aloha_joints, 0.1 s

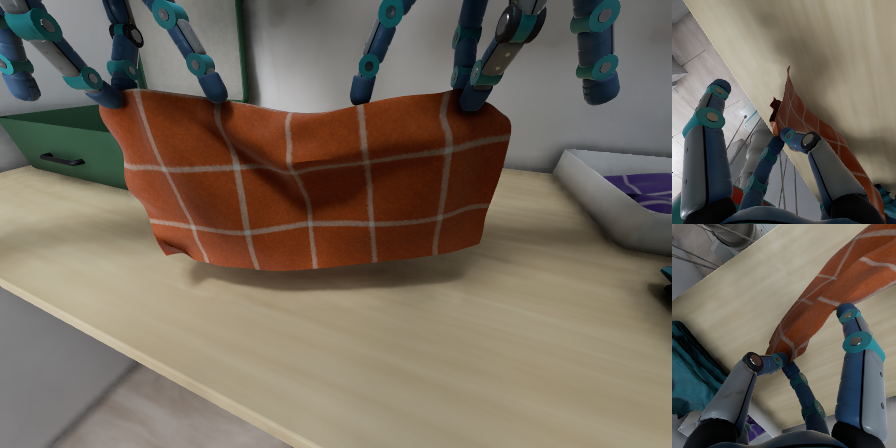R joints 109 44 -85 114 -71 78 -91, 360 -73 997, 0 0 -100, 100 -1 0, 0, tips 0 -4 122, 75 0 122, 0 6 120, -83 0 119. L joints 82 59 -57 124 -79 98 83, 362 187 998, 0 0 -100, 100 1 0, 0, tips 0 4 124, 75 0 121, 0 -9 124, -76 0 122. Torso joints 404. Base. Head 4 34. Camera 166 6 1014, 83 6 -56, 7 -100 0
[1.428, 1.036, -1.003, 2.164, -1.384, 1.713, 1.456, 0.00, 0.000, 0.004, 0.124, 0.075, 0.000, 0.121, 0.000, -0.009, 0.124, -0.076, 0.000, 0.122, 1.902, 0.772, -1.488, 1.990, -1.235, 1.356, -1.582, 0.00, 0.000, -0.004, 0.122, 0.075, 0.000, 0.122, 0.000, 0.006, 0.120, -0.083, 0.000, 0.119, 0.404, 0.000, 0.000, 0.000, 0.071, 0.593]

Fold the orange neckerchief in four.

[1.421, 1.035, -1.010, 2.167, -1.393, 1.707, 1.481, 0.00, 0.000, -0.026, 0.100, 0.075, 0.000, 0.122, 0.000, 0.030, 0.088, -0.076, 0.000, 0.122, 1.897, 0.770, -1.492, 1.992, -1.243, 1.351, -1.579, 0.00, 0.000, 0.020, 0.101, 0.075, 0.000, 0.122, 0.000, -0.026, 0.091, -0.085, 0.000, 0.117, 0.404, 0.000, 0.000, 0.000, 0.071, 0.592]
